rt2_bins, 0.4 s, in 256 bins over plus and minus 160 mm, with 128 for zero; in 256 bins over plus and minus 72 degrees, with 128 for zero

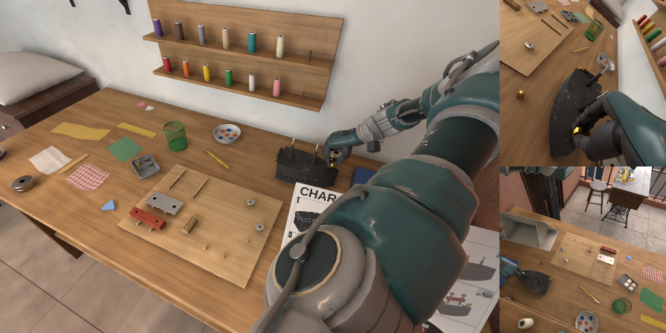R 144 -704 110, 0 -1 -100, 100 1 0, 1, tips 14 38 124, 25 54 126, 7 55 126, -10 40 60, -21 40 54. Base. Head -60 45. Camera 91 -78 657, 36 -61 -71, -86 -51 0

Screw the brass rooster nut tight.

0 129 128 128 128 128 60 255 128 128 128 128 128 128 128 128 128 128 129 126 128 129 127 128 128 128 128 128
